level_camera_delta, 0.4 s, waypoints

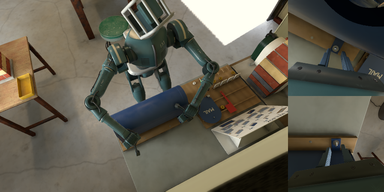R -186 1203 303, -13 98 16, -78 0 -63, 33. L 170 1204 466, -13 98 15, 78 1 63, 33. Base. Camera 2023, -8 87 48, 100 9 0

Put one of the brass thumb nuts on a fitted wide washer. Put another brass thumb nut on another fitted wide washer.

R535389509499458500507 L564441522493458503507 B500500500
